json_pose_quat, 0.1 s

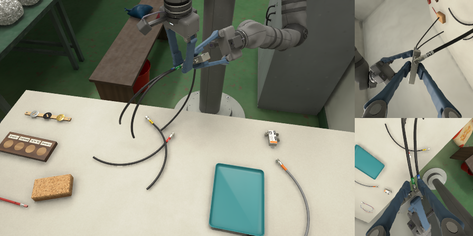R 666 -79 280, -4 3 -100, -65 -76 0, 21. L 641 -42 280, 76 -64 13, 48 42 -77, 16. Camera 1228 13 753, -61 -13 -78, -16 99 -4
{"right": {"position": [0.666, -0.079, 0.280], "rotation": [0.009, -0.937, 0.348, 0.023], "gripper": 0.021}, "left": {"position": [0.641, -0.042, 0.280], "rotation": [0.527, -0.061, 0.658, -0.534], "gripper": 0.016}}

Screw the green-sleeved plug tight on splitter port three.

{"right": {"position": [0.666, -0.079, 0.279], "rotation": [0.009, -0.937, 0.347, 0.023], "gripper": 0.007}, "left": {"position": [0.641, -0.042, 0.281], "rotation": [0.528, -0.061, 0.655, -0.537], "gripper": 0.000}}
